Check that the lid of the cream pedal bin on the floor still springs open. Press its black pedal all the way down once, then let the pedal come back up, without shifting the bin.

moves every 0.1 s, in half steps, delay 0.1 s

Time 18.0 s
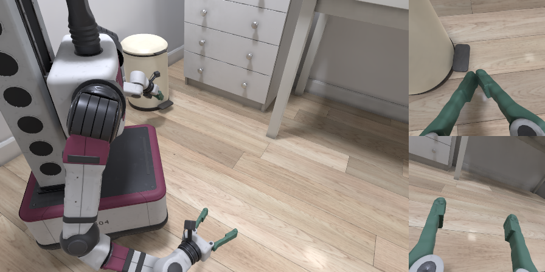C539 R530681371565510576576493436100e441650336 L458692559539576552589483458000e384637502

R500522500e495530495 L500522500e495526505
R500514500e498516498 L500512500e497516504
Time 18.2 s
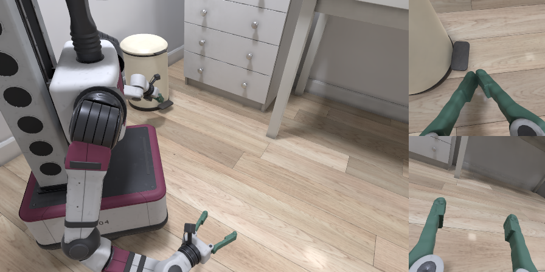C539 R530685371565510576576493436100e440654336 L458696559539576552589483458000e384640503

hold
hold
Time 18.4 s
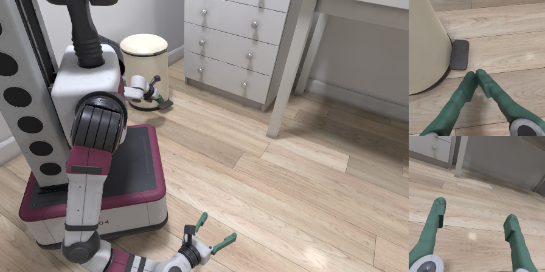C539 R530686371565510576576493436100e440656336 L458697559539576552589483458000e383642503

hold
hold
L501508520495490507500
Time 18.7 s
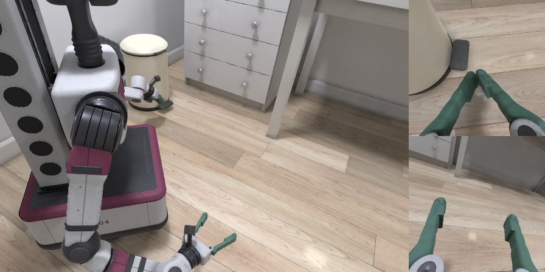C539 R530686371565510576576493436100e440656336 L458697559539576552589483458000e384642503

L503516541491482515500
L505518554490478521500
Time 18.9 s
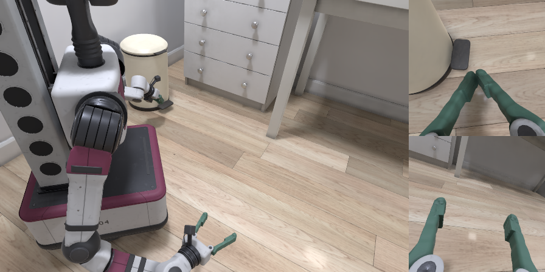C539 R530686371565510576576493436100e440656336 L458698561536577552591484461000e385642505

L503520555488476522500
L502524557488476522500
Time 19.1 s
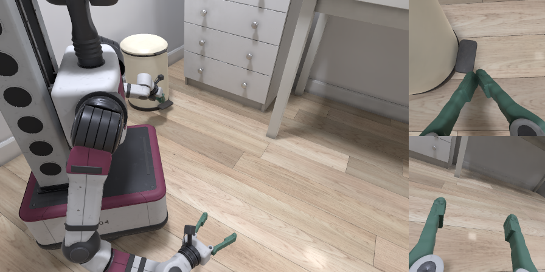C539 R530686371565510576576493436100e440656336 L459700567526582552594490468000e391644510

L503528555488474522500
L503530551488474522500
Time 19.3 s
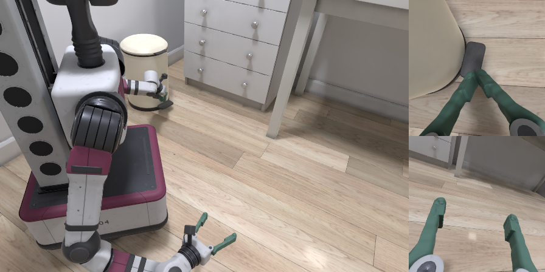C539 R530686371565510576576493436100e440656336 L459703573514586549597496478000e399645514

L502534545488476522500
L503536531491480519500
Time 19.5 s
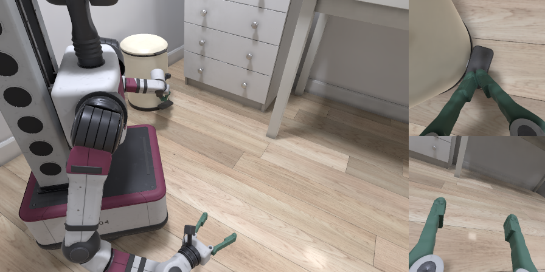C539 R530686371565510576576493436100e440656336 L459706579503589546599504487000e409646517

L501534516493484515500
L499530504496492510500
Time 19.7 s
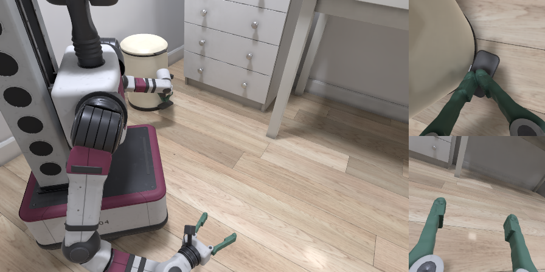C539 R530687371565510576576493436100e440656336 L460710583493590542599511495000e419647519

L500524498
L499522496
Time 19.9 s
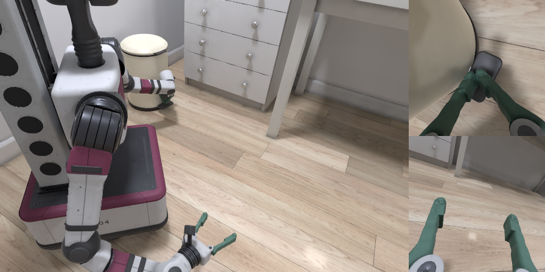C539 R530687371565510576576493436100e440656336 L460713583488591540599514498000e425648518

L499520496
L499526496
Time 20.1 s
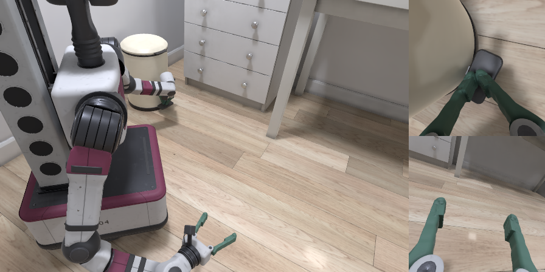C539 R530687371565510576576493436100e440656336 L460715583487591540599515498000e426649518

L497534495
L497540495
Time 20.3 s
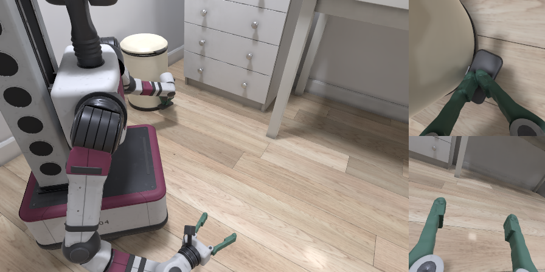C539 R530687371565509576576493436100e440656336 L460715583487590541599515498000e427649517

L499542496
L499542496498498500500
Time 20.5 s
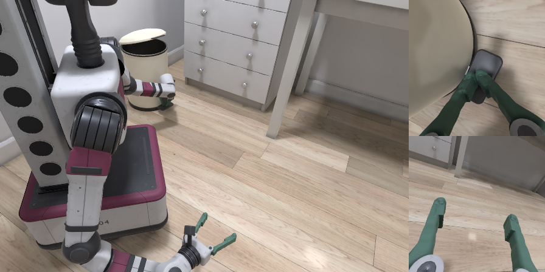C539 R530687371565509576576493436100e440656336 L460717583488590541599515498000e428650516

L497540495
L497536495
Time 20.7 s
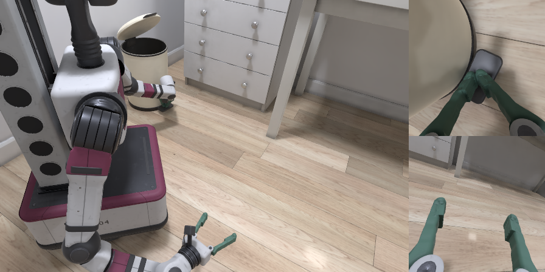C539 R530687371565509576576493436100e440656336 L460720583487590541599515498000e430650516

L497532493
hold
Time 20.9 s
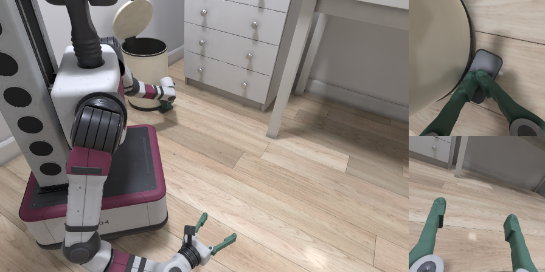C539 R530687371565509576576493436100e440656336 L459722583487590541599514499000e431651515

hold
hold
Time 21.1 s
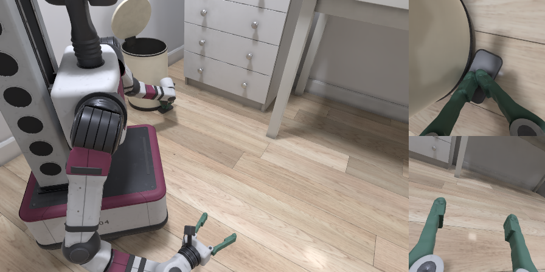C539 R530687371565509576576493436100e440656336 L459722583487590541599515499000e431651515

L499510494
L499496496
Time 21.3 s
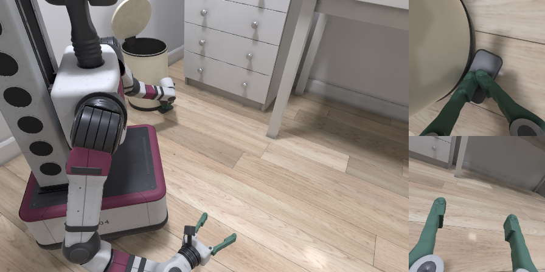C539 R530687371565509576576493436100e440656336 L459722583487590541599515499000e431651515

L498488498
L500482502
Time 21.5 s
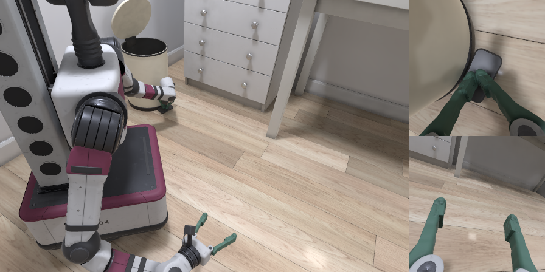C539 R530687371565510576576493436100e440656336 L459722582487591540599514499000e430651516

L500482500
R500500500 L500486500
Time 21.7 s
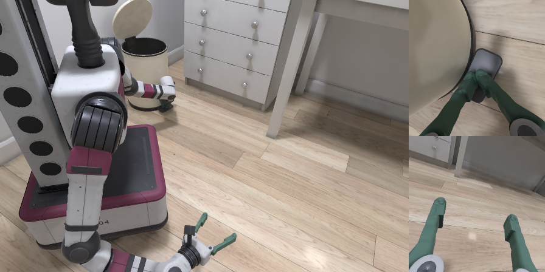C539 R530687371565510576576493436100e440656336 L460720583487591540599514499000e429650516

L500488500
L500488502
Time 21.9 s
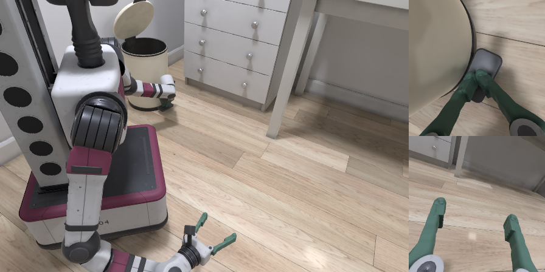C539 R530686371565510576576493436100e440656336 L460718583487591540599514499000e428650517

L500488502
L502488502
